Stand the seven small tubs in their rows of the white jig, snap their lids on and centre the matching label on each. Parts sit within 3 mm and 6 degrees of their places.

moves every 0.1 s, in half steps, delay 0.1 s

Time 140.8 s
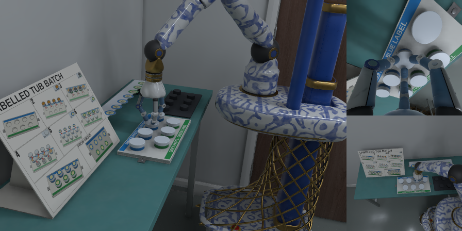C524 R487634542499600500597501475026t500479646i518511646m482510646e541515569

R500520500
R502506500t500504499i496498499m505497499
R502494500t500508497i490495496m510494496
R500484502t500511496i487493494m513492494
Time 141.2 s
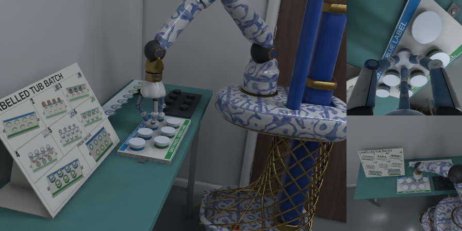C524 R487633542500600500597500475022t500481646i517510645m484509646e542515569

R504482524t500496502i503502502m496502502
R513490559500498500500
R520498582t500492503
R520500586500498500500
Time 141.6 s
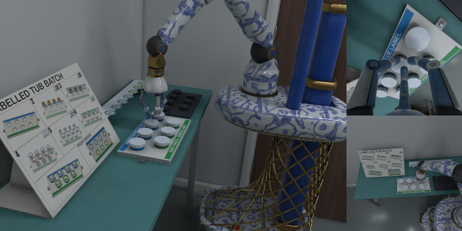C524 R489631551500600500597500476021t500480647i516509646m484509646e544512573

R516504564
R508508529
R501518506
R500532500e481518485
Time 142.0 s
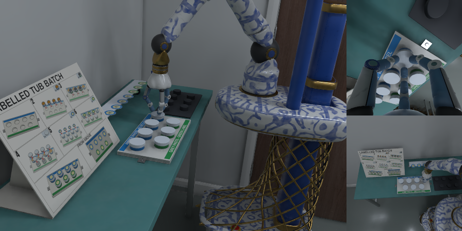C524 R492632562499600500597500476025t500479647i518511646m482510647e545509580

R500532500
hold
R500522500i501500501
R496502499500500500500t500504499i496497499m504497499
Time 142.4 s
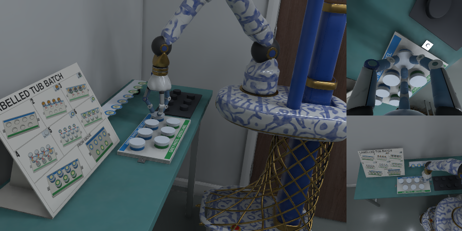C524 R492634562499600500597501476026t500479646i518511645m482511646e544510579

Rt500507498i492495497m509495497
Rt500509496i490493495m511493495
Ri492495496
Rt500503499i495497498
